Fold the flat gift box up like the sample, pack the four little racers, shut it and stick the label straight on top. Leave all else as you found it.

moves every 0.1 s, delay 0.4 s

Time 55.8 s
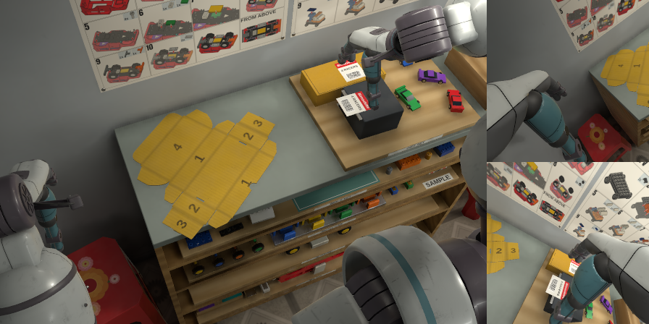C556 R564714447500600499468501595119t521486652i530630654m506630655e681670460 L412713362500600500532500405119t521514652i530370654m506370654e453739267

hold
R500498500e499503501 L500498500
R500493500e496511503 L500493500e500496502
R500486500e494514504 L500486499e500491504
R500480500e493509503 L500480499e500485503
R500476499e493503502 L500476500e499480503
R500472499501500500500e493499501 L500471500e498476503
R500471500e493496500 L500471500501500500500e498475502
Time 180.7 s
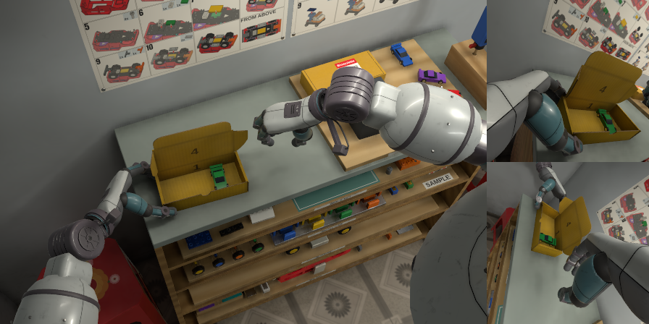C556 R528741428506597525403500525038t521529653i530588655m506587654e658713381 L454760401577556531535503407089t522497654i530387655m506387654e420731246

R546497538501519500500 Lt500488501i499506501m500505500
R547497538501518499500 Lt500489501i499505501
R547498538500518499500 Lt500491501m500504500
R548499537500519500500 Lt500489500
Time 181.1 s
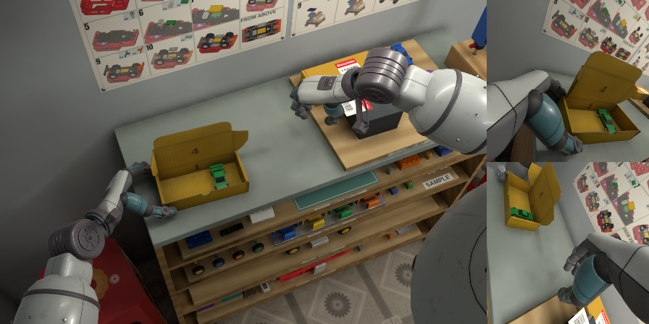C556 R548738444512597522413500549038t521529653i530588655m506587654e668709379 L454760401577556531535503407088t522496653i530388655m506387654e420731246

R548501536501519500500 Lt500486500i500508500m500506500
R549502535501520499500e510493497 Lt500485500
R550502534500521499500e508492498
R551503532500521500500e507495498 Lt500487500i500507500
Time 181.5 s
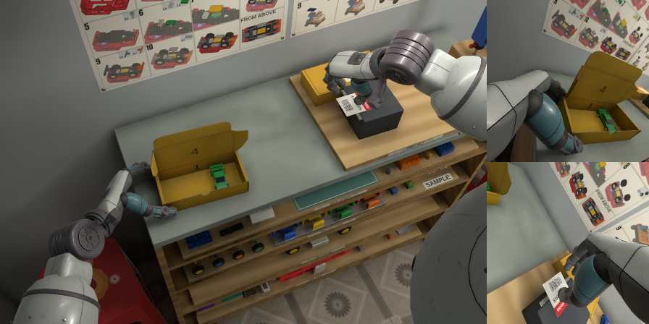C556 R568737460518597518429500570038t521529653i530588655m506587654e674707377 L454760401577556531535503407089t522497654i529388655m506387654e420731246

R551506531501522499500e505498498 Li500506501m500505500
R552509529501523499500e503499499 Lt500489501
R553509528501524499500e501499500 Lt500490501i500505501m500504500
R553512525500525499500e498501500
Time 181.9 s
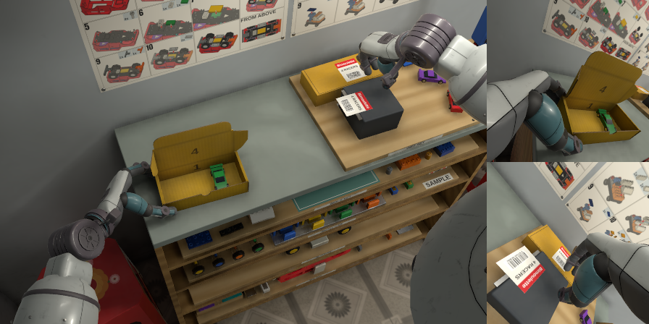C556 R586737473522597513449500586038t521529653i530588655m506587654e677704376 L454760401577556531535503407088t522496653i529388655m506387654e420731246

R550514523500526500500e495502502 Lt500487500i500506500m500505499
R541513518501523500500e494502503 Lt500485500i500508500
R531512513501518499500e494502503
R517507507501510498500 Lt500486500
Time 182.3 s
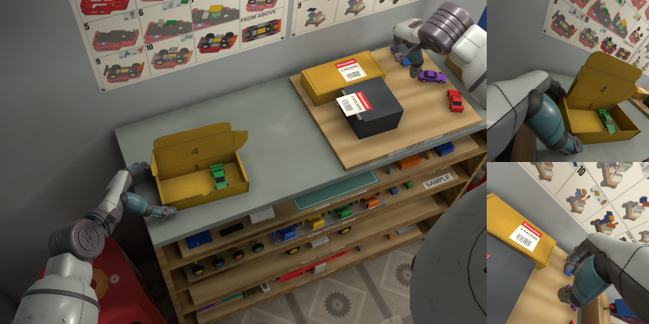C556 R608740485525597505480500598038t521529653i530588655m506587654e679704375 L454760401577556531535504407089t522497654i529388655m506387655e420731246

R505503502500504499500 Lt500487500i500507500
Lt500488500i500506500
Lt500489500i500505500
Lt500491500i500504500m500504500
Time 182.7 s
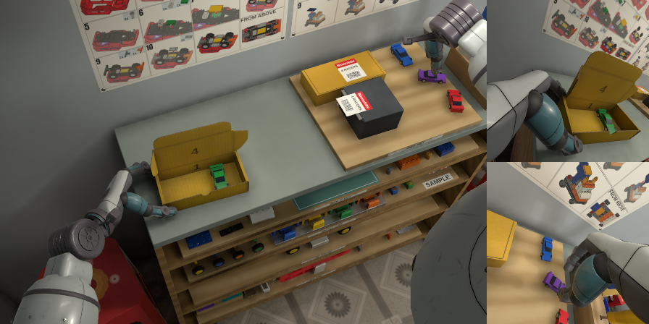C556 R627746493525597496514500599038t521529653i530588655m506587654e676704376 L454760401577556531535503407088t522496653i530388655m506387654e421731246

Lt500492501i500503501
Lt500494501m500503501
R499499501 Lt500495500i500502500
Lt500493500i500503500
